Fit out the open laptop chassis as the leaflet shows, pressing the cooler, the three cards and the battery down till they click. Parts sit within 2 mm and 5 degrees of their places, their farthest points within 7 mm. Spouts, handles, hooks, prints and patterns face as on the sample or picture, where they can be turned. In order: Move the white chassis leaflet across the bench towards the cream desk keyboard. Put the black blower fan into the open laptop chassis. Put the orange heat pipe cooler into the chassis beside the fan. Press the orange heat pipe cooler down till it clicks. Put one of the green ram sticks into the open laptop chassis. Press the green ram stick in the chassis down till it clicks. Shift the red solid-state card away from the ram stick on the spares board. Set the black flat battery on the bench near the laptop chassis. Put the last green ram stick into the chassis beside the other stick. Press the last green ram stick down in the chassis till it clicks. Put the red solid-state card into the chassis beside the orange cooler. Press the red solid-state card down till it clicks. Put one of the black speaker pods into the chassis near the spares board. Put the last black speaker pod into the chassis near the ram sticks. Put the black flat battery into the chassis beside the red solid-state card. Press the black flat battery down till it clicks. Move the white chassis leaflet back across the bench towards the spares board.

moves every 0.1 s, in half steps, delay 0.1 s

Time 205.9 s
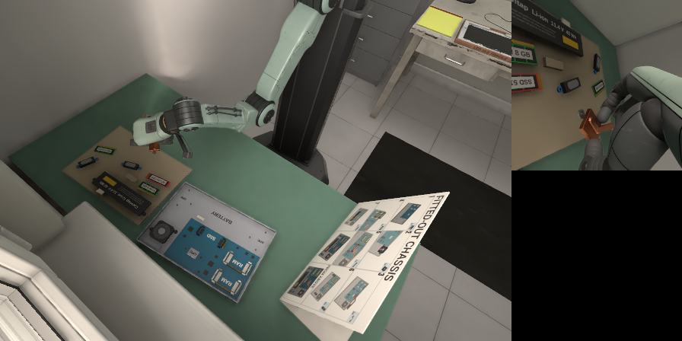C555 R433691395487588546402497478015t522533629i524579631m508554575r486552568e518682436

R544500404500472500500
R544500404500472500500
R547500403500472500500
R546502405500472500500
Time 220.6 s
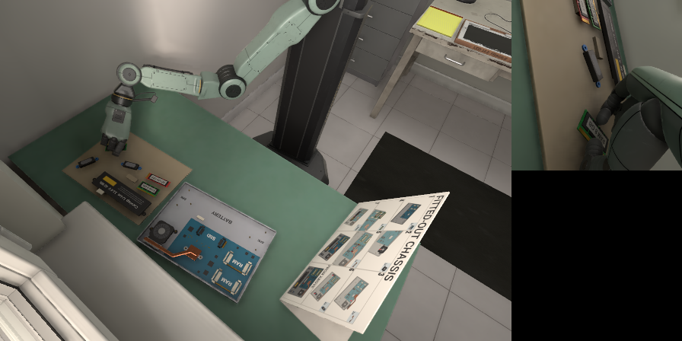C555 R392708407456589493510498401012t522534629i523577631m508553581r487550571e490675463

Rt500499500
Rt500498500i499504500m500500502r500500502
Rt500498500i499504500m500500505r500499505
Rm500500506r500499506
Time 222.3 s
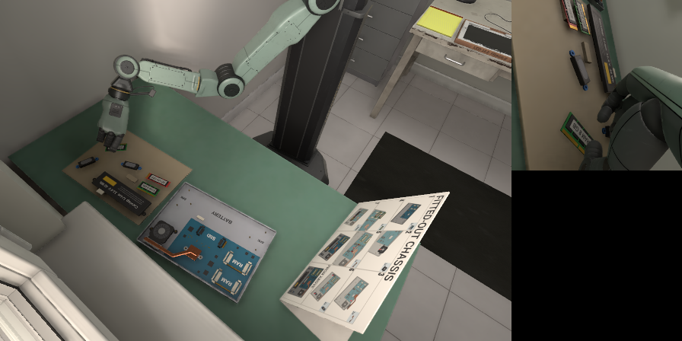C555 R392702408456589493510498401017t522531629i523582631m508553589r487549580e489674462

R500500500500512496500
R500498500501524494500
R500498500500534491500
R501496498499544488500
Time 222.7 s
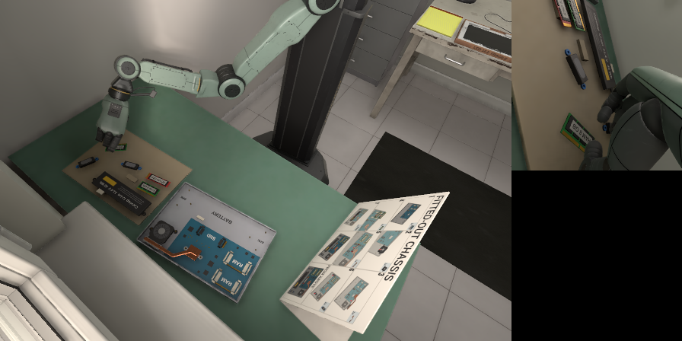C555 R392702408458591498500497400017t522531629i523582631m508553589r487549580e490674462

R501496498498552486500
R500494500496556485500
R500494500494558486500
R498494499492560485500
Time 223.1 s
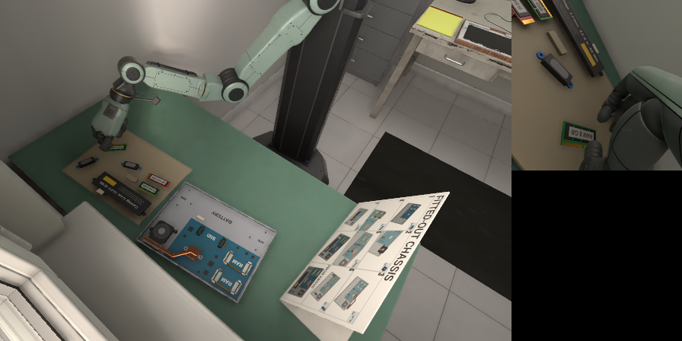C555 R392701408472595511457497410017t522531629i523582631m508553589r487549580e493676458

R498496499491562487500
R500496500488562488500
R502496496487560489500
R502496496486560491500
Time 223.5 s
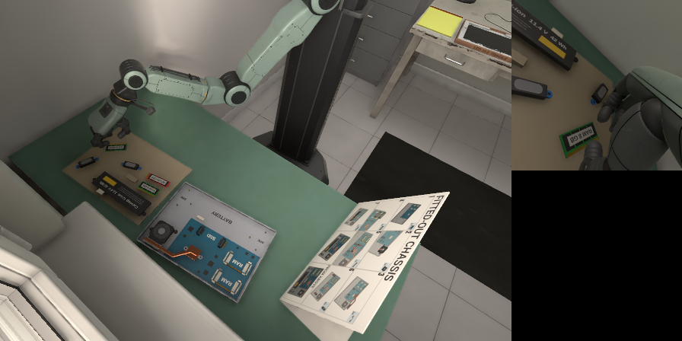C555 R393700408488599511420498440017t522531629i523582631m508553589r487549580e495676454

R502498496486560493500
R499500497485562495500
R500500496484562497500
R502502496483560498500
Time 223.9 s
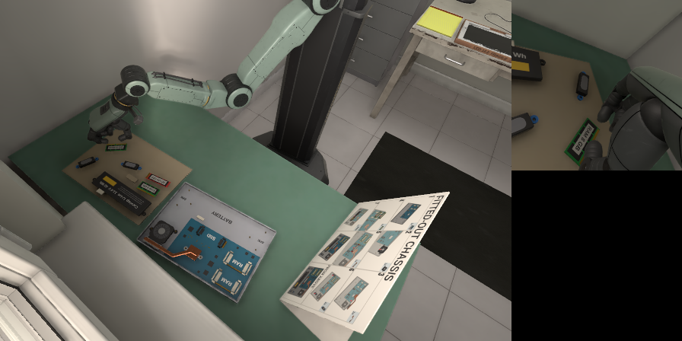C555 R393700407497600503401498484017t522531629i523582631m508553589r487549580e496675450

R502504496482560500500
R502504496483560503500
R502504496485560504500
R502504496486562506500
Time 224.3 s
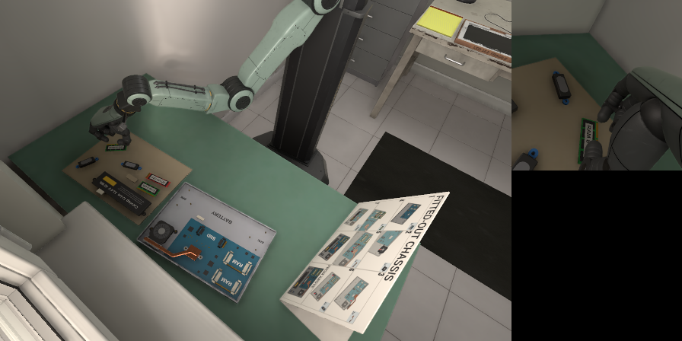C555 R394700406495599490405498530017t522531629i523582631m508553589r487549580e497675446

R504504497485562508500
R503506499487560509500
R501506498488560512500
R502506496489562513500
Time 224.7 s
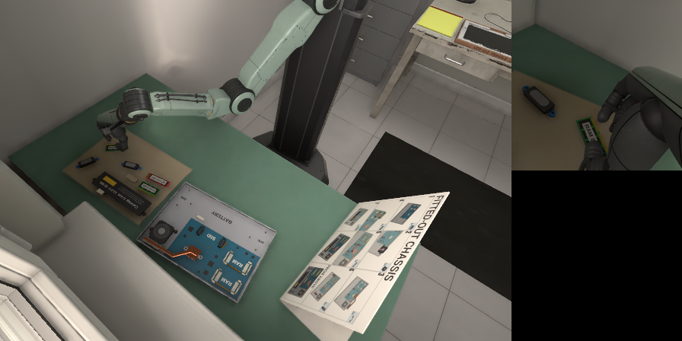C555 R393701406482597484429498571017t522531629i523582631m508553589r487549580e497672440

R504506497491560514500
R502504496493558514500
R502506496494554513500
R501504498497544512500
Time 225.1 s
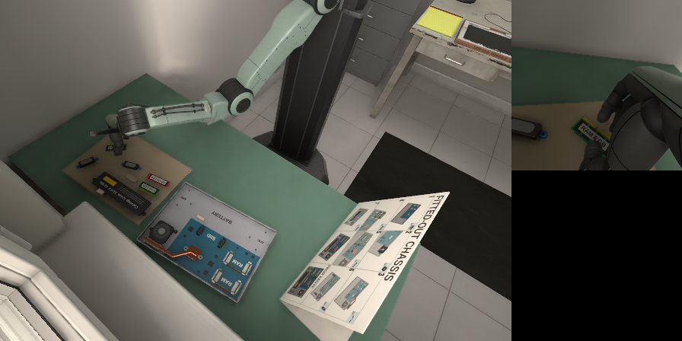C555 R393703405467594489464498593017t522531629i523582631m508553589r487549580e495667435

R501502498498532508500
R500500500499520506500
R500500500499510502500
R502502501500504500500
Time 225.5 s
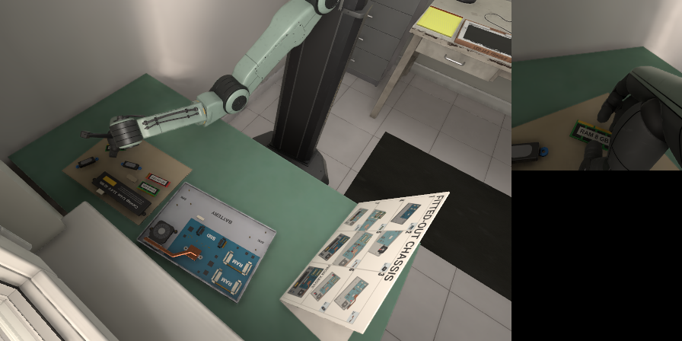C555 R393703405458591497490498599017t522531629i523582631m508553589r487549580e492660429

hold
R500500500
hold
hold
R498500504
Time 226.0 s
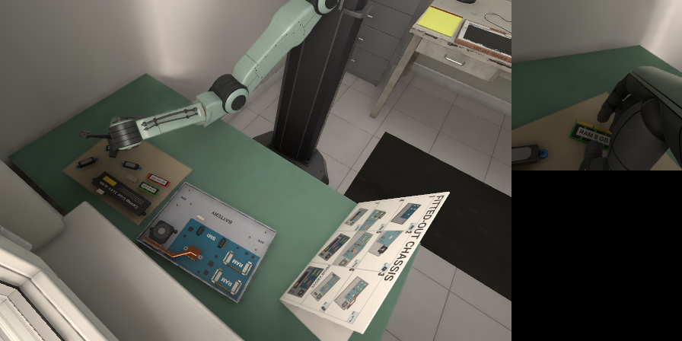C555 R393703405458591498491498600017t522531629i523582631m508553589r487549580e491660429

R495502506
R493508510
R493510510500502500500
R497514507
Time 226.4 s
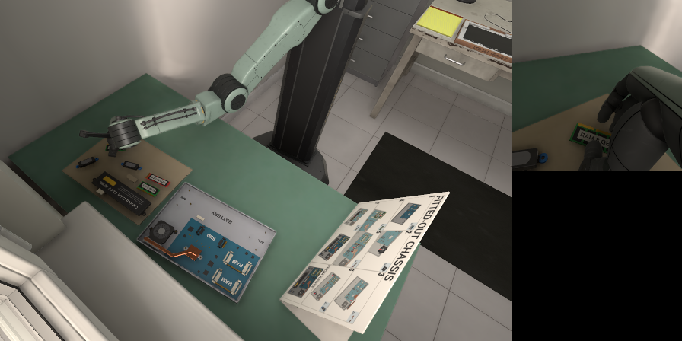C555 R392705407458591498492498600017t522531629i523582631m508553589r487549580e491660430

R498518504
R499518502
R500514500
R500512500
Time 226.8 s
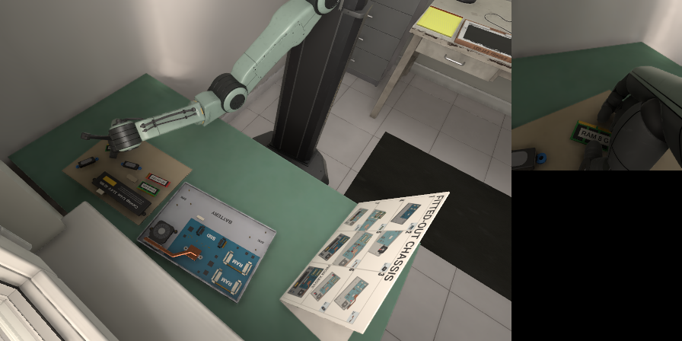C555 R391708408458591498492498600017t522531629i523582631m508553589r487549580e491660430

R500508500
hold
R500502500
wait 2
Rt500503500i500496500
Rt500505500i501494500
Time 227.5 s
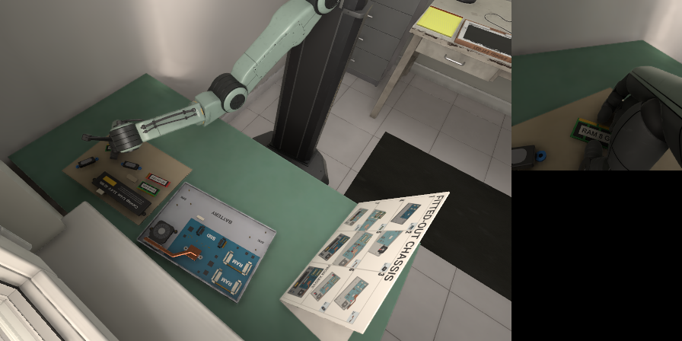C555 R391709408458591498492499600016t522532629i523581631m508553589r487549580e491660430

R500502500
Rt499500500i500499499
Rt500500499i500497498r500500499
Rt500503498i501495497m500500497r500500497
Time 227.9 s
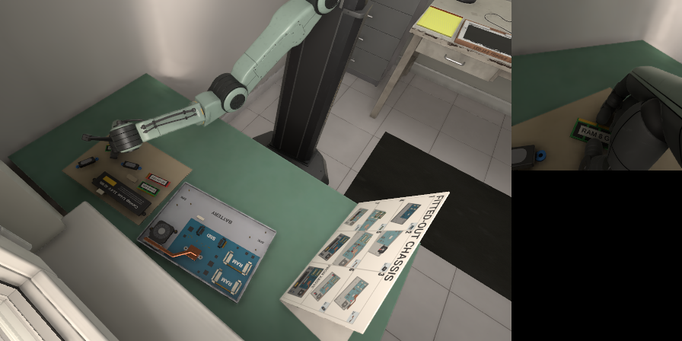C555 R391709408458591498492499600013t522533629i523578631m508553589r487549579e491660430

Rt500505498i501494497m500500496r500500496
Rm500500496
R500498500i501493497m500500496r500500497
R500492500m500500496r500500497
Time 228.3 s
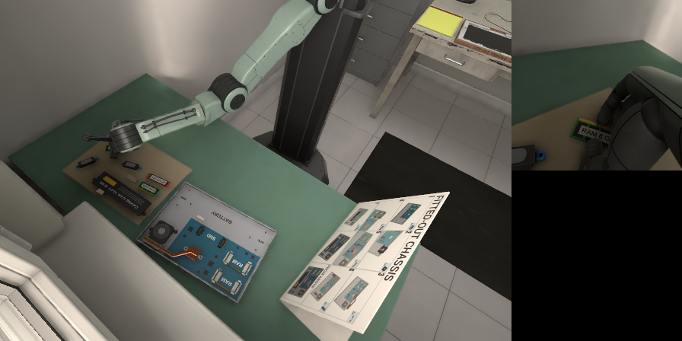C555 R392709408458591498492499600013t522533629i523578631m508553584r487549575e491660430

R500482500i501494498m500500496r500500497
R500476500t500502499i501496499m500500496r500501497
R500476500r500501497
R500480500m500500499r500501498
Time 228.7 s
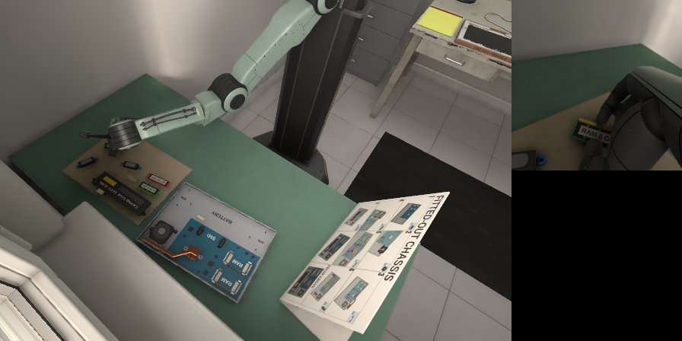C555 R392705408458591498492499600013t523533629i523578631m508553579r487549571e491660430

R498486499m500500501r500501500
hold
hold
hold
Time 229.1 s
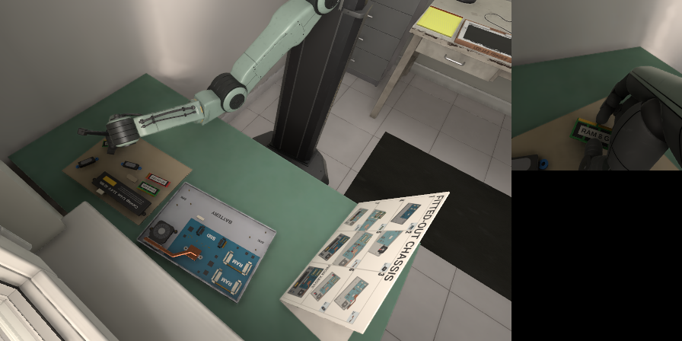C555 R391703408458591498492498600013t523533629i524578631m508553580r487550571e490659430

R504492497500496500500
R507484495500490500500
R518476486500482500500
R532472475500476500500
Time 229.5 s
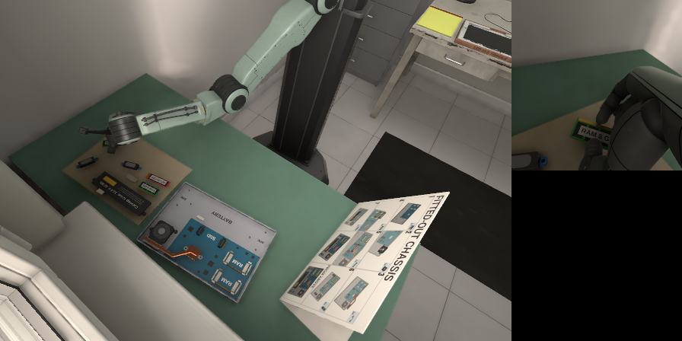C555 R393700406458591495484499599013t523533629i524578631m508553580r487550571e493663431

R546472460500468500500
R558476448500462500500
R569482440499458502500t500503498i500495498m500500499
R572486437500454500500t500504498m500501498r500500498
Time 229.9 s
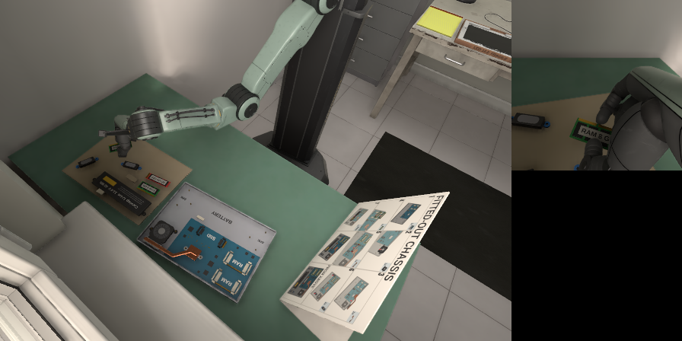C555 R406694394461591483457499590013t523533629i523578631m508553580r487550571e505673433

R573490435500454500500i501494498m500501497r500501498
R574492434498456499500t500505498r500501498
R574494434498456499500i501493497m500500498r500501498
R574496434498454499500
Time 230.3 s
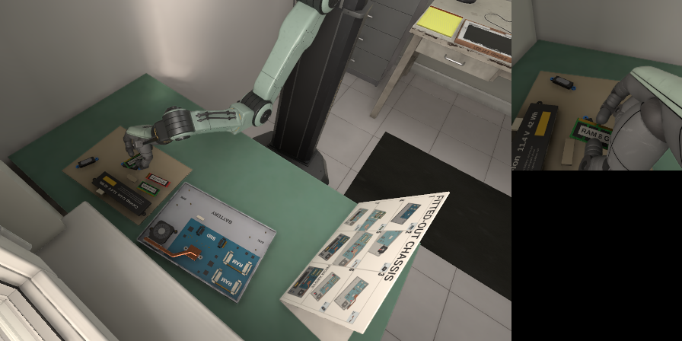C555 R423692379470591470428499570013t523533629i523578631m508554577r487552568e516681435

R574498434499454497500
R572498433499454497500
R572498433498454499500
R574500434498454499500
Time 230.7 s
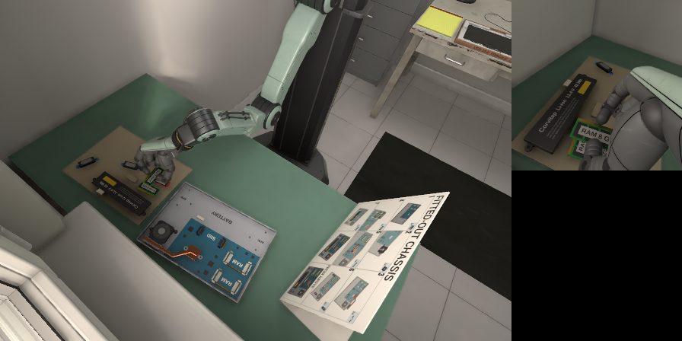C555 R440692364483591462408499540013t523533629i523578631m508554576r487552567e524685437

R574500434498454499500
R572502433499454497500
R572502433499454497500
R572502433498454499500
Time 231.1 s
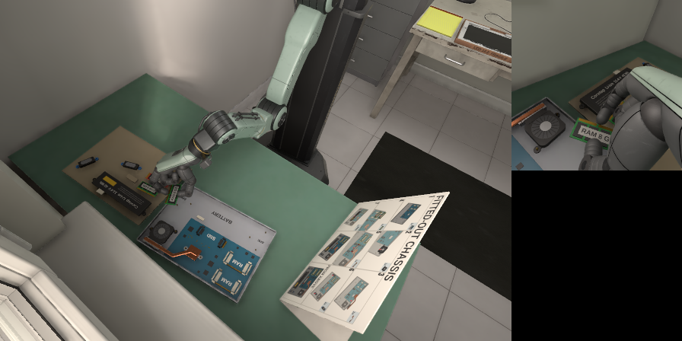C555 R458692349498591458400500506013t523533629i523578631m508554576r487552567e529687437

R573504431498454499500
R573506431499456497500
R572506433499456497500
R573506431499454497500
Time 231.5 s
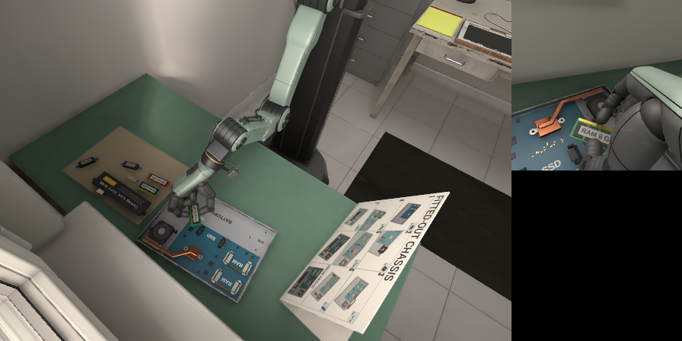C555 R473693335511591460403500475013t523533629i523578631m508554576r487552567e531686435

R571510430499454497500
R571514430499454497500
R568518433499454497500
R565522438500456500500
